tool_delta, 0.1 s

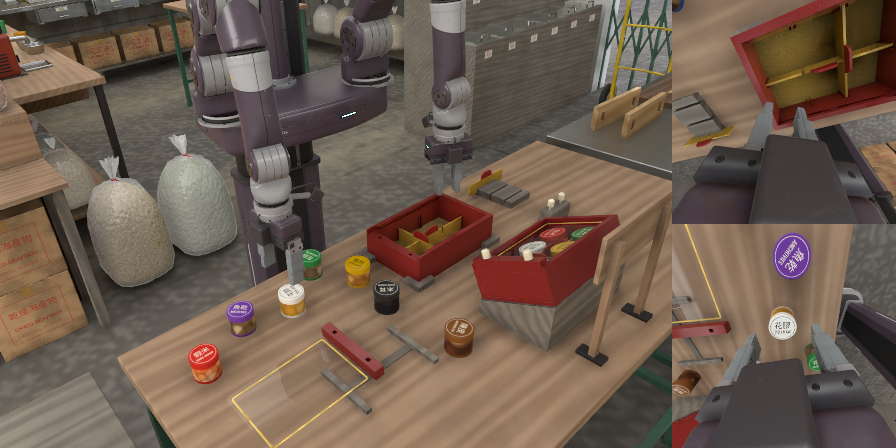R -145 622 866, -1 100 0, -69 -1 72, 74. L 215 613 1135, 0 100 -1, -98 0 -19, 32. Base. Camera 731, -3 52 85, 100 7 0

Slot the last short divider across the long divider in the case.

R486497513500499508500 L458456499501499531500 B500500500
